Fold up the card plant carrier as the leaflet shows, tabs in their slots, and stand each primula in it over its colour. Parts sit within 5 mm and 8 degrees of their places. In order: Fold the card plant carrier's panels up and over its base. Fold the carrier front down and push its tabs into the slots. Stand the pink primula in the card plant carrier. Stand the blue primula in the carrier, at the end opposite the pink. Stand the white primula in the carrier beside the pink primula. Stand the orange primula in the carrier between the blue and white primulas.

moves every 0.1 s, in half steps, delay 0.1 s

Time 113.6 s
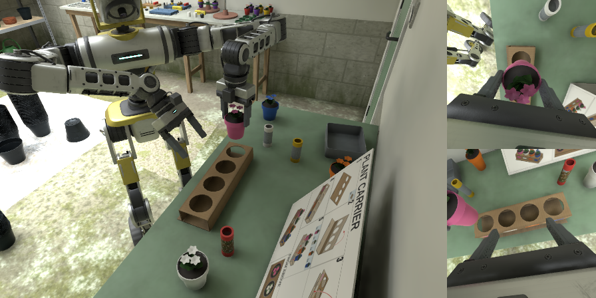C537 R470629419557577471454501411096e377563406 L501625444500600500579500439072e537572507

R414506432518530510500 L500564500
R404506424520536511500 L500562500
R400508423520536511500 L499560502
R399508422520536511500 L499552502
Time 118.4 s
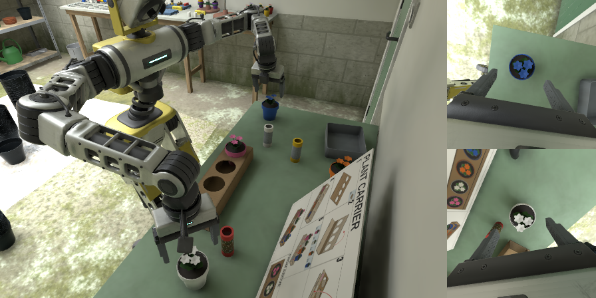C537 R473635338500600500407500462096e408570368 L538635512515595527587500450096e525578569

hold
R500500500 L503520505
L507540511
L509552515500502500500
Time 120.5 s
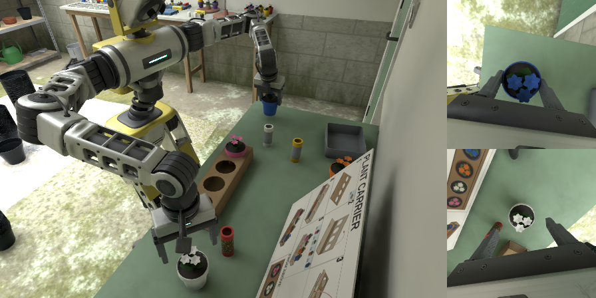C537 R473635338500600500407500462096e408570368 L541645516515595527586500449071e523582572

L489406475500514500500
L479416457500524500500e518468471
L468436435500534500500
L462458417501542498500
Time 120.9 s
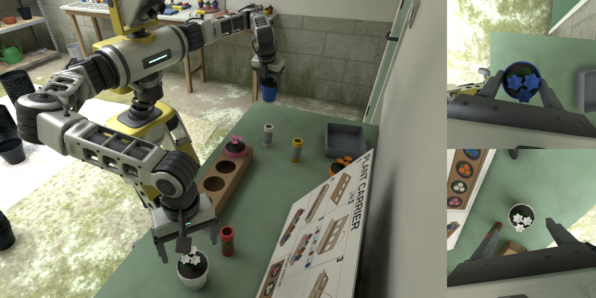C537 R473635338500600500407500462096e408570368 L537626510519595524579500438071e525577570

L457482410500548500500
L455496406500548500500
L455500406500548500500e528476409
L457500408500548500500e521476408
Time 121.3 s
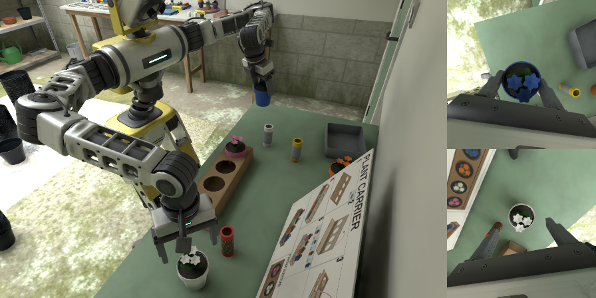C537 R473635338500600500407500462096e408570368 L528622490527595516553500415071e532571553

L456500409499548502500e514482411
L454500408499548502500e508486408
L454500408500546500500
L454500408500546500500
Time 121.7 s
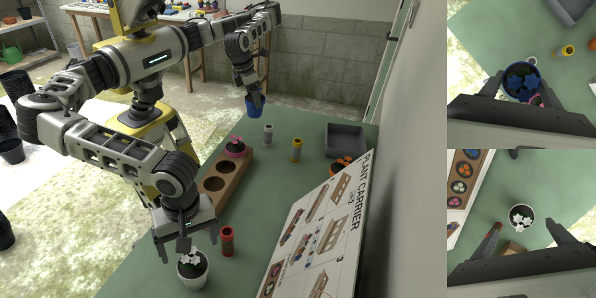C537 R473635338500600500407500462096e408570368 L518622470530595506520500402071e536567533

L454500408499548502500
L454500408499548502500
L454498408498548499500
L452498407498548499500
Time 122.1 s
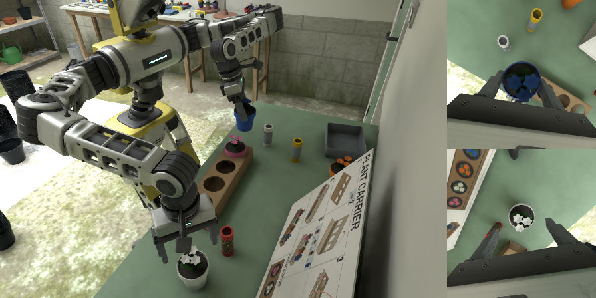C537 R473635338500600500407500462096e408570368 L508622451530595496484500401071e534566514

L451498408500548500500
L453500409499548502500
L453500409499548502500e470498436
L453500409500548500500
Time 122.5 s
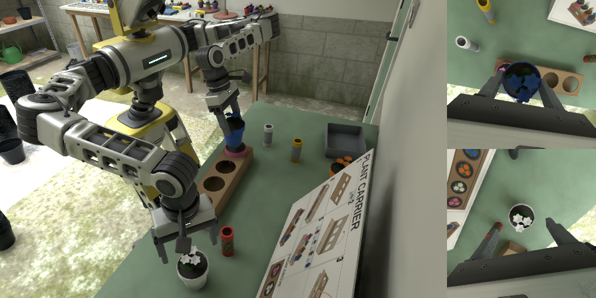C537 R473635338500600500407500462096e408570368 L498622431527595485451500413071e529567497

L451498408498548499500
L451500408497548500500
L451498408497548500500
L451498408500548500500
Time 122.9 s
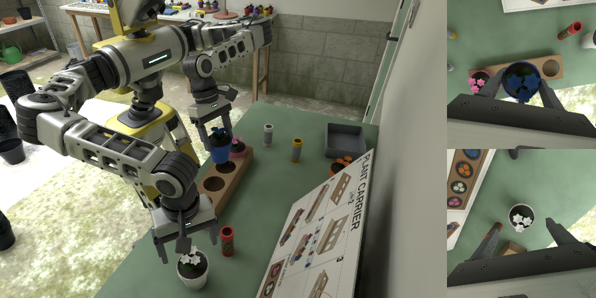C537 R473635338500600500407500462096e408570368 L488622411520595476423500436071e521567484

L451498411500548500500
L453500415499546502500
L462500427497538500500
L470498445498528499500
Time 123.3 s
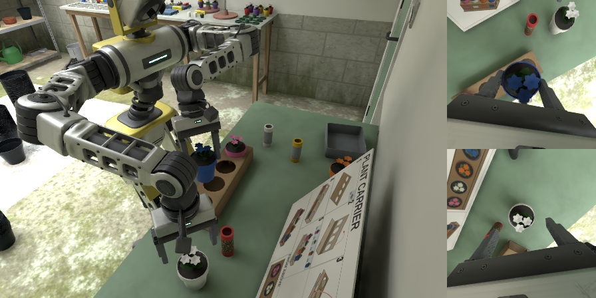C537 R473635338500600500407500462096e408570368 L477623392510595471406500466071e510570471

L486498470500516500500
L495498491
hold
hold
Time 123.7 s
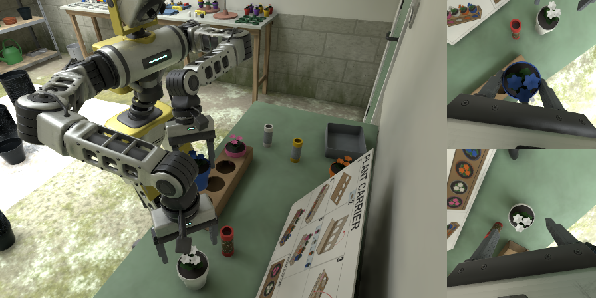C537 R473635338500600500407500462096e408570368 L474622387507595471403500476071e504572467

L502524501
R500504500 L502548501
R500520500 L502564501
R500538500 L502564501
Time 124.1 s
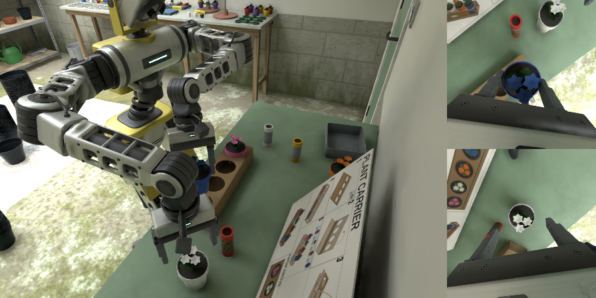C537 R473636338500600500407500462096e408570368 L474629387508595470403500475071e504574467

R500550500 L502564501
R499554502 L500558500
R498548499500502500500 L500552500
R498540499 L500544500
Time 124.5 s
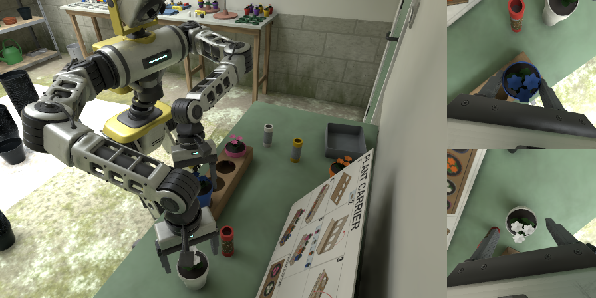C537 R473646338500600500407500462096e409574368 L474642387507595470403500475071e505581466

R500532500 L500534500
R500528500500500500482 L500526500
R500516500 L499524502
R502504501500500500475 L499522502
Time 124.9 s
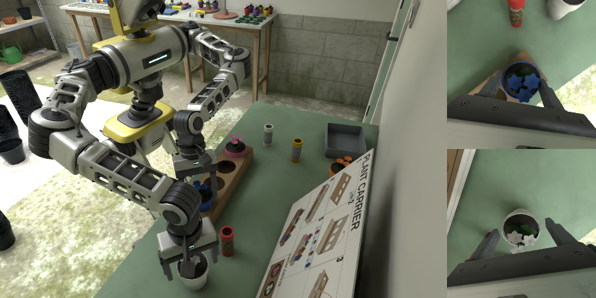C537 R473653338500600500407500463094e410578368 L474649387508595470403500475071e504585466

L500514500
L500506500500500500518
R500500500 L500500500
hold
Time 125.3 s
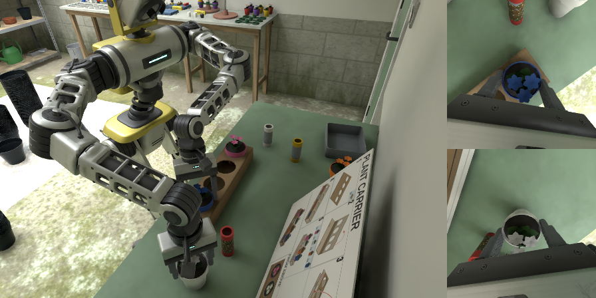C537 R473653338500600500407500463072e410578368 L474652387508595470403500475087e504587466

hold
R500494500
R500472500
R500444500 L500496500
R500420503 L502472501
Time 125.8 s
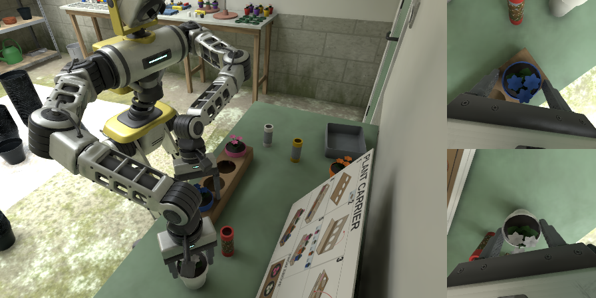C537 R473651338500600500407500463072e410577368 L474652387507595470403500475089e504587466

R501408508 L503444503
R505408522e491454505 L515420504498498499500
R510416542e492454506 L531414510497496497507
R518434572 L563428521496492499500
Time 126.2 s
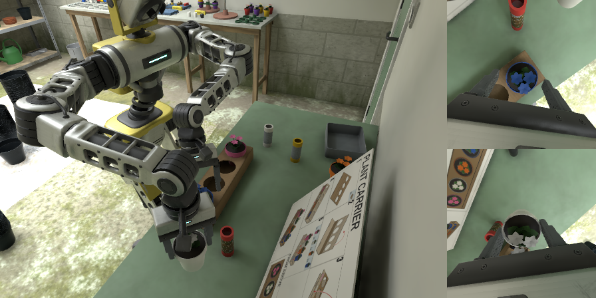C537 R473633340500600500407500463072e407569368 L476642387508595470403500475089e505581467

R522454599 L593452532494490498500
R525476614 L613478539494488498500
R529490619 L622496541493486496500
R529500622e527480512 L626506542493486496500
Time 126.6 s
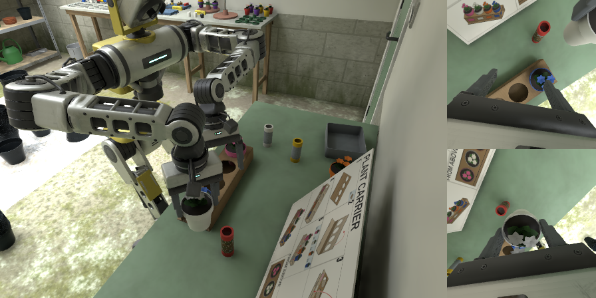C537 R477623359500600500407500463072e406562370 L494631393512594467405501468096e517575477

R527500621e534476515 L625508543493486496500
R527500621 L623508542493486496500
R527500621 L623506542493486496500
R527500621 L626506542493486496500
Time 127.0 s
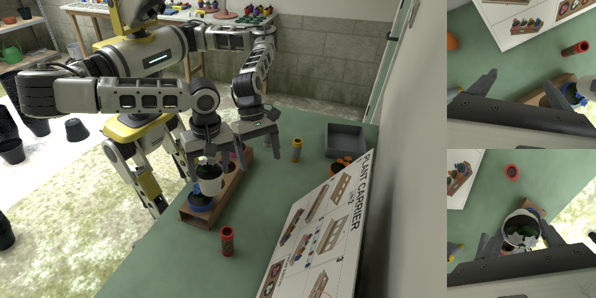C537 R483623386500600500407500463072e413558373 L520632402518591463409501458096e528576493

R527500621 L626506542491486495500
R526500617e565480538 L623506542492486494500
R525500608 L623506542494486495500
R520498586 L619504541493486496500
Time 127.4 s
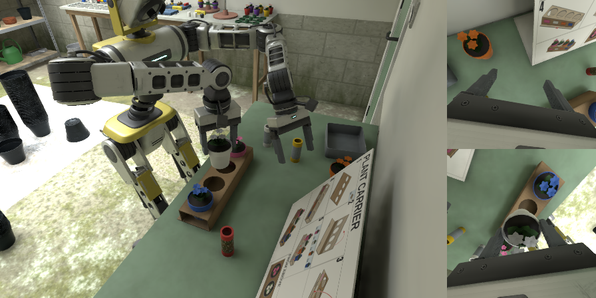C537 R489623411500600500407500463072e426555379 L547633411525588460414501449096e534579506

R513500560 L612504537493488496500
R506500531 L590504530494490498500
R502500510 L563502521495492496500
L532500511
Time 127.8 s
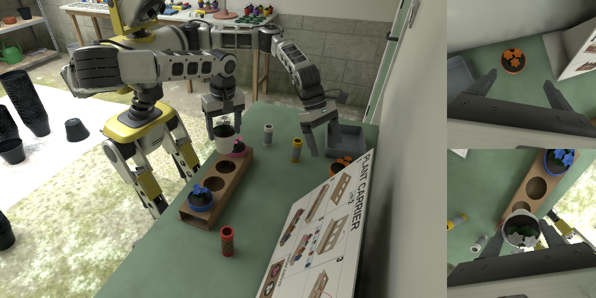C537 R492623425500600500407500463072e435553385 L571634419530586458419500442096e536582512

hold
L500500500
hold
hold
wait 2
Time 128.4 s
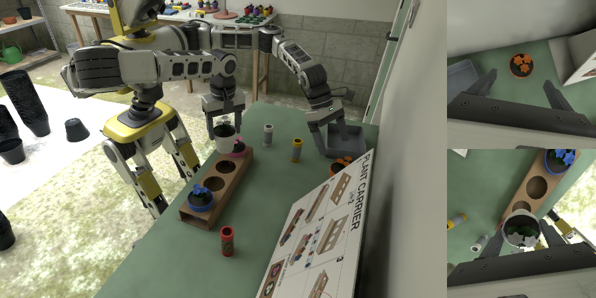C537 R492623425500600500407500463072e435553385 L575634421532585457420500440096e536582513

L498500499
hold
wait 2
R500522500 L508520491
R500548500 L514540480
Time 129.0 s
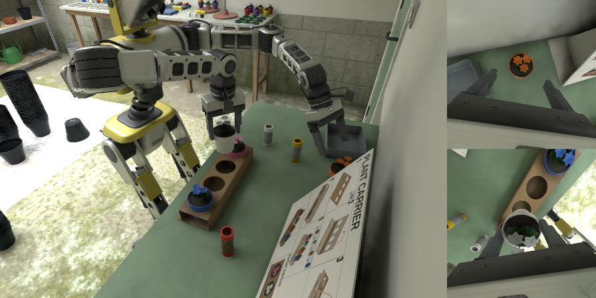C537 R492623425500600500407500463072e435553385 L575634421532585457420500440096e536582513

R501564498 L519554474
R500564500 L520552472
R499562502e514524501 L517546476
R499558502e515520504 L517540480
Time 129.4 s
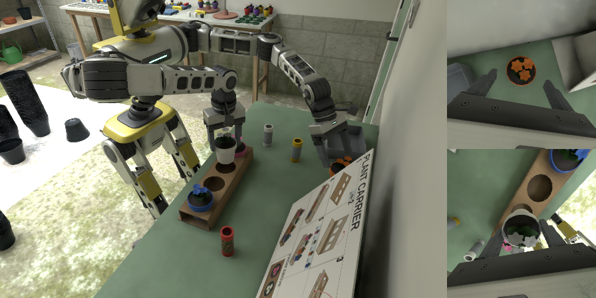C537 R493635425500600500407500463072e437559384 L578644416532585458420500440096e534588505

R500552500 L514534483
R500544500 L511526486500500500482
R500534500 L505516491
R500528500 L503504497500500500491
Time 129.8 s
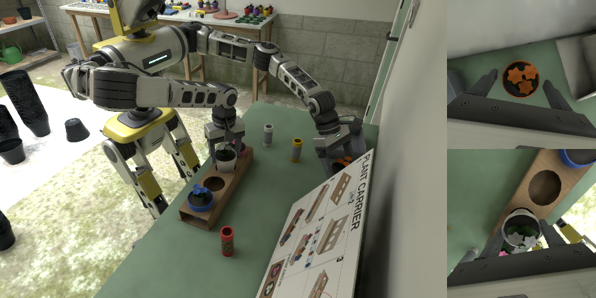C537 R492645425500600500407500463072e440564384 L581651412532585458420500440093e530593498

R500524500 L500500500
R500522500
R500514500
R500504500500500500517 L500496500
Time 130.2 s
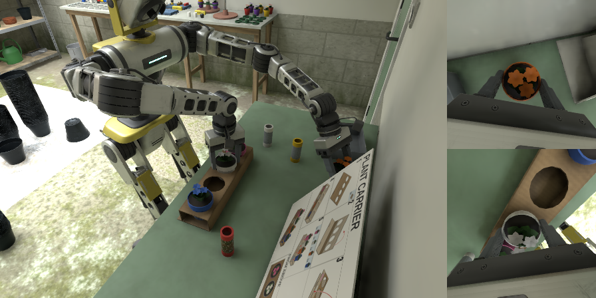C537 R492652425500600500407500463072e441567384 L582653411532585458420500440072e530593497

L500474500
L500448500
L500422500
R498496499 L494412501
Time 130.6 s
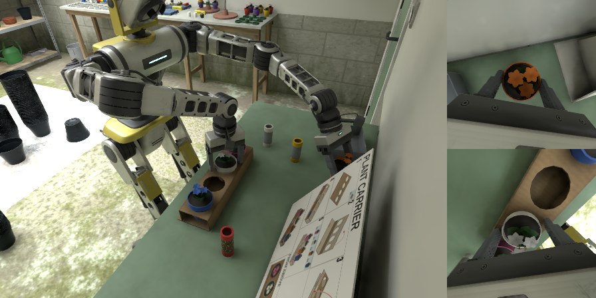C537 R493653425500600500407500463089e441568384 L582647411532585458420500440072e531590498

R498476499 L481408498500504500500
R498452499 L464414496500508500500
R498430493 L437428498500514500500
R496418486 L411448494500520500500
